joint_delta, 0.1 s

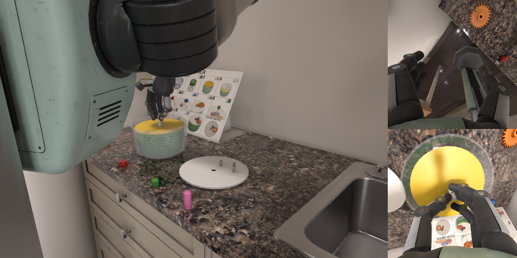R joints 109 13 -110 91 -63 15 109, 560 17 140, 9 16 -98, 46 87 18, 6, tips 0 -10 144, 23 2 144, 0 14 148, -23 2 144. L joints -28 128 29 119 -70 26 -122, 446 362 209, 0 2 -100, 9 -100 -2, 109, tips 0 64 145, 23 -63 147, 0 -62 147, -23 -63 147. Torso joints 797. Base. Camera -290 -370 386, 91 28 -31, 29 -96 -2

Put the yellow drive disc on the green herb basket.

R509501506500493508500503t500497500i500504500m500502500r500504500 L501499500501500500500501t500500500i500500500m500499500r500499500 B500500500
